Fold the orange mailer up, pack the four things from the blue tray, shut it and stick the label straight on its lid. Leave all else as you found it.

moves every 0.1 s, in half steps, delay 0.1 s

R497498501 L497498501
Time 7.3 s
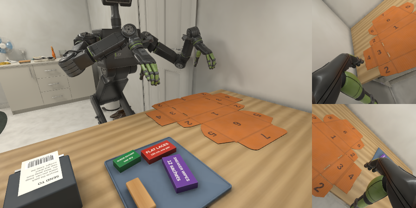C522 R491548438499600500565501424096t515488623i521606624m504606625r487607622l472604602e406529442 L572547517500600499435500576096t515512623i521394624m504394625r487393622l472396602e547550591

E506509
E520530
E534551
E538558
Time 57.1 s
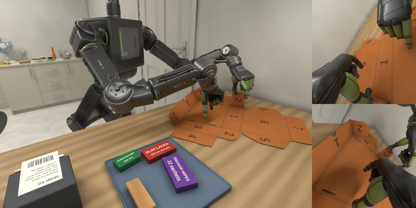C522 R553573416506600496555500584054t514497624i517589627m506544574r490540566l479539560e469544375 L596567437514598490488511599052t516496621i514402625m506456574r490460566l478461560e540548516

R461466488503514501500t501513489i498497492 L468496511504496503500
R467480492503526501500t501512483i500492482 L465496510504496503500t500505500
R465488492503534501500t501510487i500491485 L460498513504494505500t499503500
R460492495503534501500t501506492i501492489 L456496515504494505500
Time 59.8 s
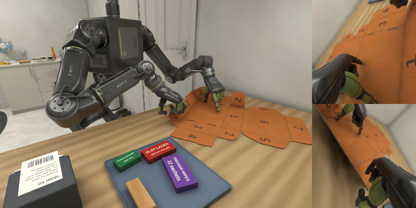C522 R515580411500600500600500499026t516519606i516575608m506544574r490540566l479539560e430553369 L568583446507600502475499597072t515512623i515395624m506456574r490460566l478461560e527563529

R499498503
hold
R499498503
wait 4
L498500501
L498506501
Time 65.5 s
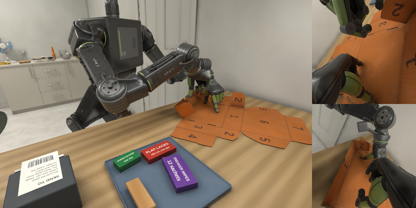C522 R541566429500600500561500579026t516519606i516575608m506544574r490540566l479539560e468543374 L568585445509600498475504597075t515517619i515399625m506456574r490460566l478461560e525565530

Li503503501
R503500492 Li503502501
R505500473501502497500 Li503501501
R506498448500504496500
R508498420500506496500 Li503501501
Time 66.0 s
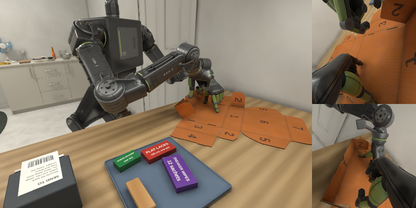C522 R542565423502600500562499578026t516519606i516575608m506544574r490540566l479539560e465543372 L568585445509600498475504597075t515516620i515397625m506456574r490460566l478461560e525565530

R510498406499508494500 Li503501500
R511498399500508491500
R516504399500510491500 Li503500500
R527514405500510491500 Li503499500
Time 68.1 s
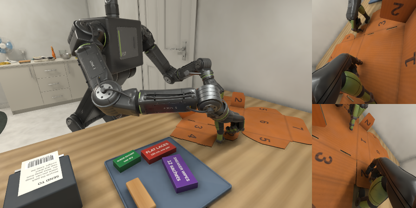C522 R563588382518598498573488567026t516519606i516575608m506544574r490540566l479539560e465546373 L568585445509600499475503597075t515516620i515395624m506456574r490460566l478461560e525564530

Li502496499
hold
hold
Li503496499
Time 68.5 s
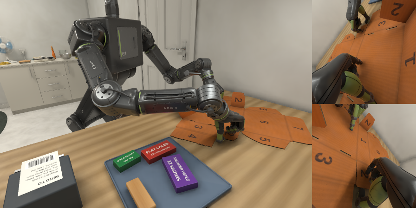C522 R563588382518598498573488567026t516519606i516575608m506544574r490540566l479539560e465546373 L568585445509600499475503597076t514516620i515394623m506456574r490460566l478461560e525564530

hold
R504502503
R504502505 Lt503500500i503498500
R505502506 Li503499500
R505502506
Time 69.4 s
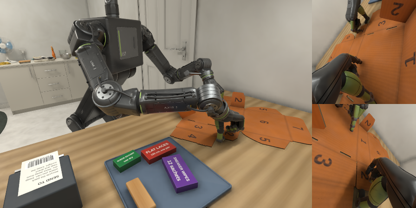C522 R563588383518598498573488567027t516518607i516575608m506544574r490540566l479539560e466546374 L568585445509600499475503597077t514516619i515392623m506456574r490460566l478461560e525564530

R502502499
hold
Li502502501
hold
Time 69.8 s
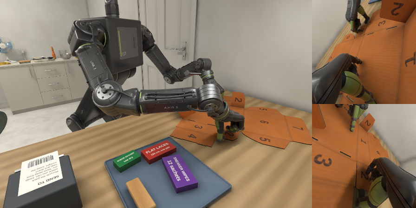C522 R563588383518598498573488567026t516518607i516575608m506544574r490540566l479539560e465546374 L568585445509600499475503597077t514516619i515393623m506456574r490460566l478461560e525564530

Li502503502
hold
R508502503
R513502505 Li503503502
R513498505t500501500
R509494505 Lt504499501i503504502
R502492499t500503499
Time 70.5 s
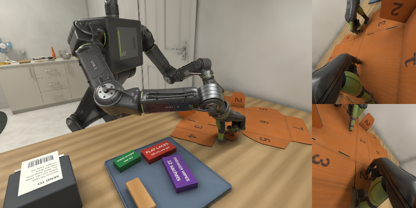C522 R564588382518598498573488567028t516517607i516575608m506544574r490540566l479539560e467545374 L568585445509600499476503597077t514517619i515393623m506456574r490460566l478461560e525564530

R499494494
R497500490 Li503505502
R497502490t500501499
R499508494t500499500
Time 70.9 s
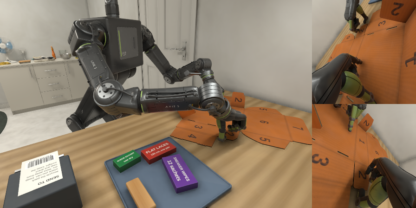C522 R564587381518598498573488567025t516520606i516575608m506544574r490540566l479539560e466545374 L568585445509600499476503597077t515516619i515393623m506456574r490460566l478461560e525564530

R502514499 Li503506502
R503510505
R504504509
R508504512 Li502507503
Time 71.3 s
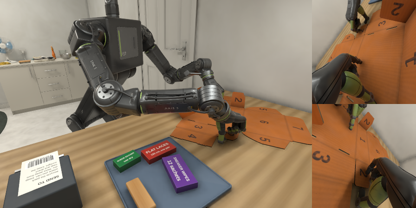C522 R564588381518598498573488567026t516519606i516575608m506544574r490540566l479539560e466545374 L568585445509600499475503597077t515517619i515393623m506456574r490460566l478461560e525564530

R509504514
R506500508 Li502508503
R505496506
R505488506
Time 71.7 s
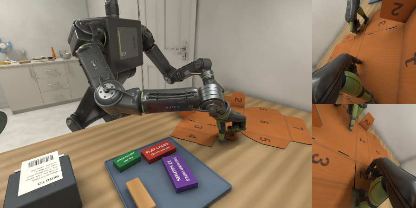C522 R564588382518598498573488567027t516518607i516575608m506544574r490540566l479539560e467545374 L568585445509600499476503597077t515517619i515393623m506456574r490460566l478461560e525564530

R505480506
R507470510t501501500 Li503508502
R509462514
R513456523
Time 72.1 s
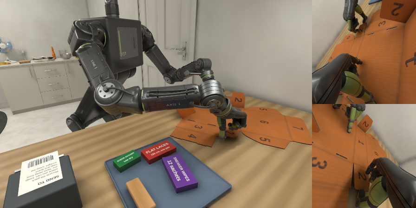C522 R565583383518598498573488567027t516517607i516575608m506544574r490540566l479539560e467544373 L568585445509600499476503597077t515517619i515393623m506456574r490460566l478461560e525565530

R517456530
R524458540503502501500t502502499 Li503509503
R528464549 Li503511504
R532476558500506500500 Li503513504
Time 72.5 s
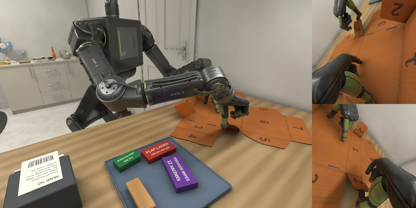C522 R568574389518598498574487566027t516517607i516575608m506544574r490540566l479539560e471541374 L568585445509600499476504597078t515517619i515393623m506456574r490460566l478461560e525565530

R536490560500512500500t502502499 Li503515504
R537500558500514500500 Li503515504
R533508555500514500500
R528522549500514500500 Li502515504
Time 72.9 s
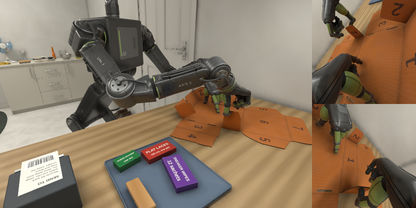C522 R575572401518598496579488560025t518519606i516575608m506544574r490540566l479539560e477542380 L568585445509600498476504597078t515518619i516394623m506456574r490460566l478461560e525565530

R524536540500512500500
R518544527500512500500t500500501
R512546516500512500500
R509542509499510498500t500499501
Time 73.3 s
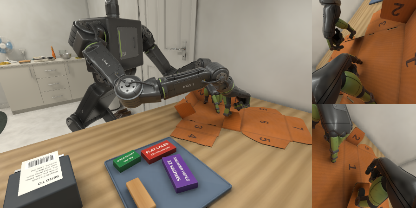C522 R580580409517598495585488552025t517520606i516575608m506544574r490540566l479539560e479545385 L568585445509600498476504597078t515518619i516394623m506456574r490460566l478461560e525565530

R505536506499510498500t499499501
R502522504500506500500
R500504500t499499500 L494540512509500505500
R500484496
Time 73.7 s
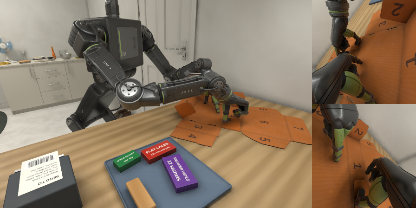C522 R580586410517598494587488547025t517519606i516575608m506544574r490540566l479539560e479548387 L568585445509600498476504597078t515518619i515394623m506456574r490460566l478461560e525565530

R498462492
R495444485t500499500
R491436478e497474470
R490436478e497472470
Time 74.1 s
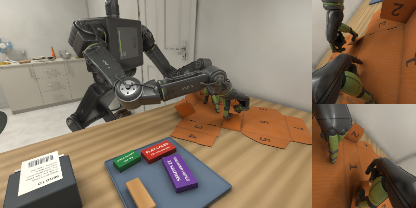C522 R579577407517598494587488547026t516518606i516575608m506544574r490540566l479539560e478544383 L568585445509600498476504597078t515518619i515394623m506456574r490460566l478461560e525565530

R490446480
R495466489t500501500
hold
hold
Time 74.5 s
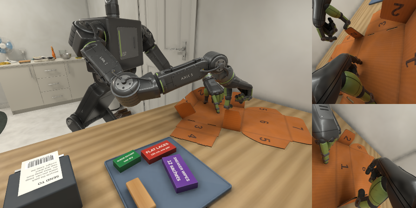C522 R577567404517598494587488547026t516518606i516575608m506544574r490540566l479539560e478541380 L568585445509600498476504597078t515518619i515394623m506456574r490460566l478461560e525565530

hold
R503500501
hold
hold
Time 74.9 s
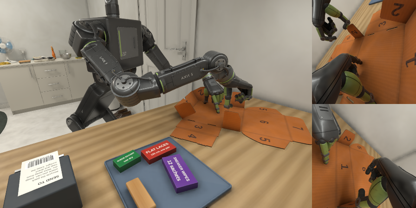C522 R577567404517598494587488547026t516519606i516575608m506544574r490540566l479539560e478540380 L568585445509600498476504597078t515518619i515394623m506456574r490460566l478461560e525565530

hold
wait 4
R499500498
R488500488500496500500
R472500474500492500500
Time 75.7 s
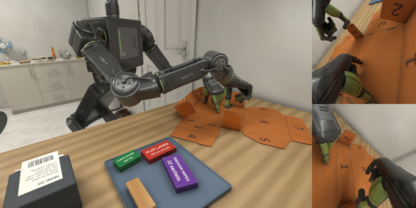C522 R576567403517598494587488548026t516519606i516575608m506544574r490540566l479539560e477541379 L568585445509600498476504597078t515518619i515394623m506456574r490460566l478461560e525565530

R451502455500488500500
R435502440500484500500
R427502433500480500500
R425502432501480502500
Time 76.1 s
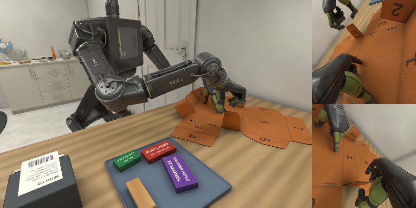C522 R563568391518598496580487558026t516519606i516575608m506544574r490540566l479539560e464541370 L568585445509600498476504597078t515518619i515394623m506456574r490460566l478461560e525565530

R424504435501480502500
R421508438501478502500
R417520453501478502500
R417534476499478503500
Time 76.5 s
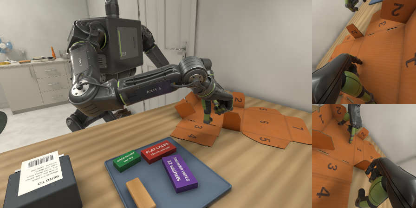C522 R545570378518598500570487570026t516519606i516575608m506544574r490540566l479539560e449541363 L568585445509600498476504597078t515518619i515394623m506456574r490460566l478461560e525565530

R424552495499480503500
R437562508501484502500
R463564511501490502500
R489554505
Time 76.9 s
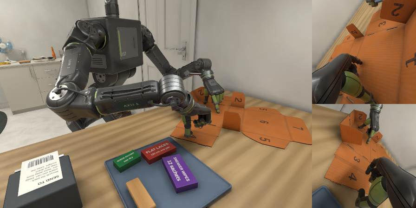C522 R531582378517598502561487578026t516519606i516575608m506544574r490540566l479539560e437544363 L568585445509600498476504597078t515518619i515394623m506456574r490460566l478461560e525565530

R501534502 L497540512
hold
hold
hold
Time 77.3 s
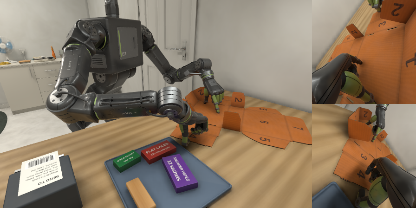C522 R531587378517599502561488578026t516519606i516575608m506544574r490540566l479539560e437546364 L568585445509600498476504597078t515518619i515394623m506456574r490460566l478461560e525565530

hold
hold
R504498503
hold
hold
hold
hold
hold
Li503514504
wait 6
R503502501
R503506501
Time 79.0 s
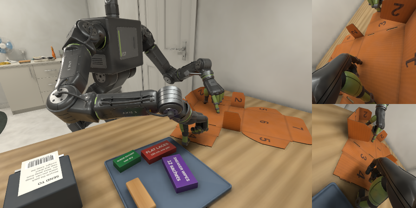C522 R531586379517599502561488578026t516519606i516575608m506544574r490540566l479539560e437546364 L568585445509600498476504597078t515518619i515394624m506456574r490460566l478461560e525565530

R503510501
R503510501
R503510501
R503508501 Li503514504
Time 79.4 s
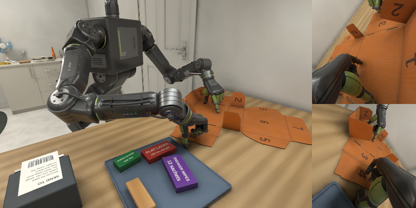C522 R531588379517599503561488578026t516519606i516575608m506544574r490540566l479539560e437546364 L568585445509600498476504597078t515518619i515394624m506456574r490460566l478461560e525565530

R503500501
hold
Rt500499501
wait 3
Rt500499500
hold
hold
R504500503
R504500505
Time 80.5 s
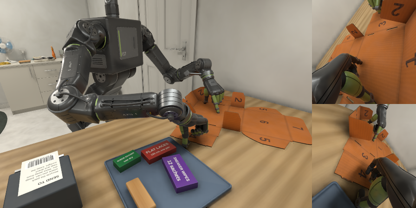C522 R531588379517599502561488578026t516518606i516575608m506544574r490540566l479539560e437546364 L568585445509600498476504597078t515518619i515394624m506456574r490460566l478461560e525565530

R505500506
R506500508
R506500508
R505500506
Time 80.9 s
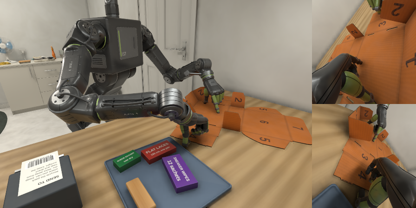C522 R531588380517599502561488578027t516518607i516575608m506544574r490540566l479539560e438547364 L568585445509600498476504597078t515518619i515394624m506456574r490460566l478461560e525565530

R505500506t500501500
R505500506
R505500506
R505500506
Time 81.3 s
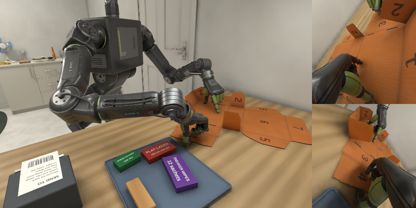C522 R532588381517599502561488578026t516518607i516575608m506544574r490540566l479539560e438547365 L568585445509600498476504597078t515518619i515394624m506456574r490460566l478461560e525565530

R506500508
R506500508
R503500501
hold
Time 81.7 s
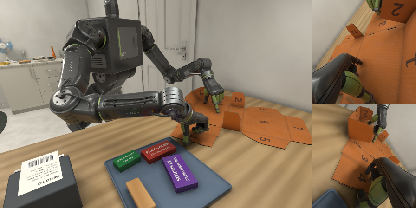C522 R532588381517599502561488578027t516518607i516575608m506544574r490540566l479539560e438547365 L568585445509600498476504597078t515518619i515394624m506456574r490460566l478461560e525565530

hold
Rt500501499
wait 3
Rt501502499
R503500505
R502502508499500498500
R503500512
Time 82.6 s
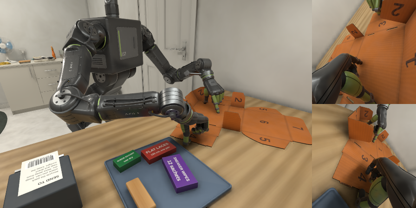C522 R532588381518598502561488578026t516518606i516575608m506544574r490540566l479539560e438547365 L568585445509600498476504597078t515518619i515395624m506456574r490460566l478461560e525565530

R503494512
R506486513t502502499
R507476514
R509470518
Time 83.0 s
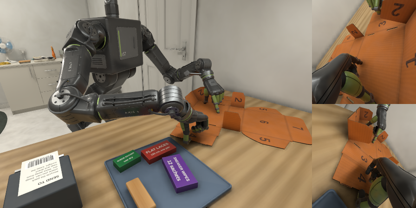C522 R532586382518598502561488578028t515517607i516575608m506544574r490540566l479539560e438546364 L568585445509600498476504597078t515518618i515395624m506456574r490460566l478461560e525565530

R511466523
R513466527t502504497
R517468530
R516478528t503505497
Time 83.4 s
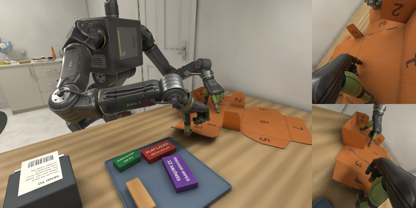C522 R534578385518598501561488578028t516517607i516575608m506544574r490540566l479539560e440544363 L568585445509600498476504597078t514518618i515395624m506456574r490460566l478461560e525565530

R510490520
R500504504
R491516486
R486530476
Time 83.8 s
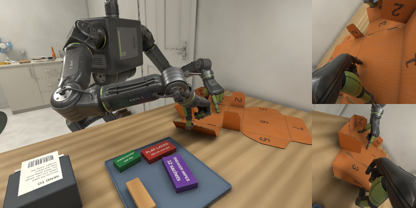C522 R533577385518598502561488579023t518521605i516575608m506544574r490540566l479539560e440544363 L568585445509600498476504597078t515518618i515395624m506456574r490460566l478461560e525565530

R487542473t500499501
R490548478t498497502
R496542491
R502530504
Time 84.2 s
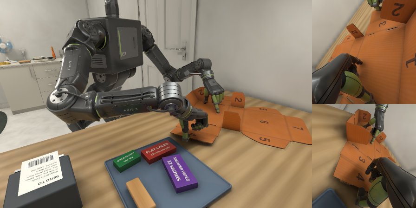C522 R531586381518598502561487578025t517519606i516575608m506544574r490540566l479539560e437546364 L568585445509600498476504597078t515518618i515395624m506456574r490460566l478461560e525565530

R508514512
R511502514
R512494516
R511486519
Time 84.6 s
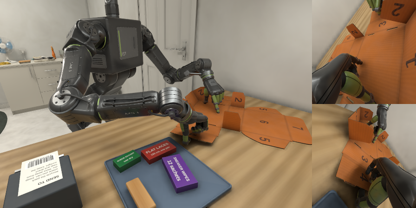C522 R532588383518598502561487578026t517518607i516575608m506544574r490540566l479539560e438547365 L568585445509600498476504597078t515518618i515395624m506456574r490460566l478461560e525565530

R510474515
R509464514
R511456513
R513448518
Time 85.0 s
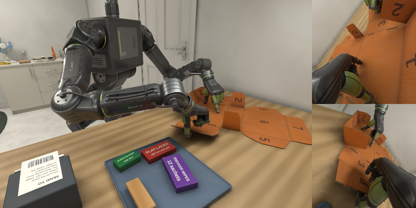C522 R534581386518598502561487578026t517518607i516575608m506544574r490540566l479539560e440546364 L568585445509600498476504597078t515518618i515395624m506456574r490460566l478461560e525565530

R517440525t499500500
R520440532
R524442540t499500499
R526446545
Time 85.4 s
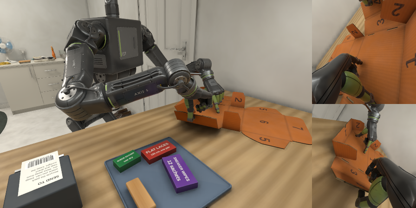C522 R537568393518598502561488578027t516518607i516575608m506544574r490540566l479539560e446543363 L568585445509600498476504597078t515518618i515395624m506456574r490460566l478461560e525565530

R530452552
R532460556t501501500
R534468561t500501500
R536478565t501501500
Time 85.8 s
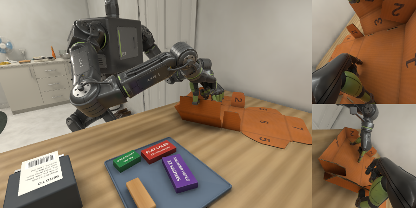C522 R544559405517598501561488578026t516518607i516575608m506544574r490540566l479539560e456542366 L568585445509600498476504597078t515518618i515395624m506456574r490460566l478461560e525565530

R536488565
R536500565
R534510561502500499500
R532520556
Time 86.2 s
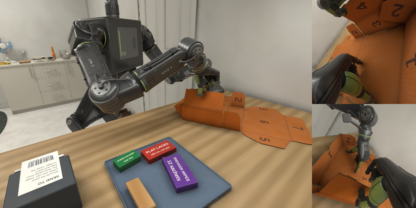C522 R551558418518598502561488578026t516519606i516575608m506544574r490540566l479539560e466543372 L568585445509600498476504597078t515518618i515395624m506456574r490460566l478461560e525565530

R528530549
R516518528
R497486493
R483460464
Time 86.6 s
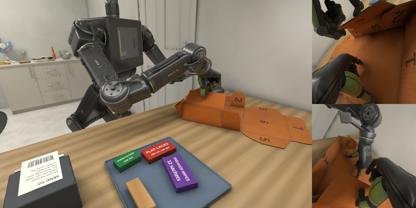C522 R554560424518598502561488578026t516519606i516575608m506544574r490540566l479539560e469544375 L568585445509600498476504597078t515518618i515395624m506456574r490460566l478461560e525565530

R474456446
R472462442
R474472446t500499500
R481484460
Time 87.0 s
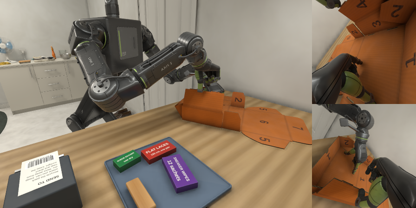C522 R548552412518598502561487578026t517519606i516575608m506544574r490540566l479539560e463540368 L568585445509600498476504597078t515518618i515395624m506456574r490460566l478461560e525565530

R490494480
hold
hold
hold
Rt500501500
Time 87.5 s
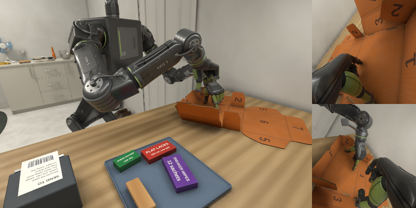C522 R546551409518598502561488578026t517519606i516575608m506544574r490540566l479539560e462539367 L568585445509600498476504597078t515518618i515395624m506456574r490460566l478461560e525565530

hold
hold
hold
hold
hold
Li502514503
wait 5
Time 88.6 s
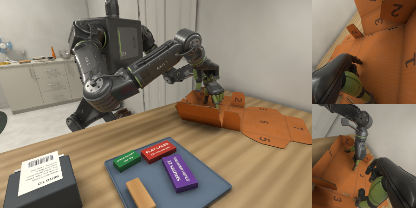C522 R546551409518598502561488578026t517519606i516575608m506544574r490540566l479539560e462539367 L568585445509600498476504597078t515518618i515395624m506456574r490460566l478461560e525565530

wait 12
Li503514504
Ri500501501
Rt501497506i499505508
Rt501488515i498516516
Rt501477517i499525515
Rt498475511
Rt499481503i501510501
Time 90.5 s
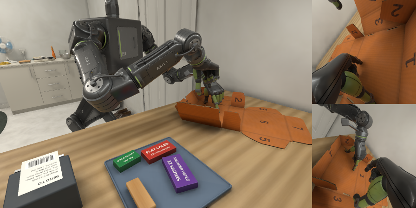C522 R546551409518598502561488578060t517498624i514601625m506544574r490540566l479539560e462539367 L568585445509600498476504597078t515518618i515395624m506456574r490460566l478461560e525565530

Rt498491499i501505499
Rt499496499
hold
hold
R508502498499500503500t500506501i500493501
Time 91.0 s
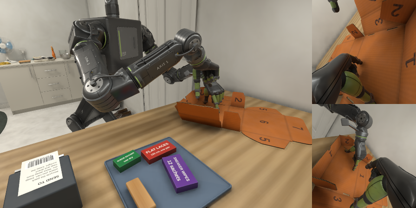C522 R546551409518598502561488578072t515488623i515604624m506544574r490540566l479539560e462539367 L568585445509600498476504597078t515518618i515395624m506456574r490460566l478461560e525565530

R513502494499498503500t500512501i500488501
R518504491499498503500t500513501i500488500
R523506489499498503500t500511501i500493499
R531508485498496505500i500491499
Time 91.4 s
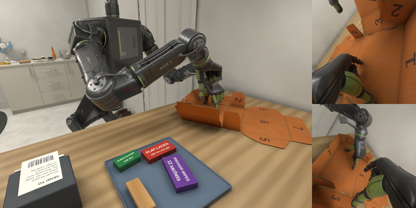C522 R549552407516599501560489579050t516502626i515590625m506544574r490540566l479539560e465538368 L568585445509600498476504597078t515518618i515395624m506456574r490460566l478461560e525565530

R534510483498496505500t499504498i499487500
R538512482498496505500t500508499i500487500
R537512480496494506500t500510500i500495500
R539510479496494506500t500511500i500496500
